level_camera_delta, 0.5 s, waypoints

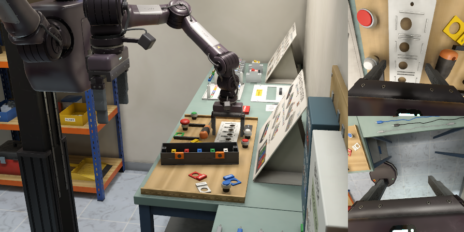R -140 309 882, 0 100 0, -24 0 -97, 110. L 184 686 1607, 0 100 1, -97 0 24, 98. Base. Camera 711, -1 35 94, 100 4 0

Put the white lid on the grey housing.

R500500500500500500500 L499500500500500499476 B500500500
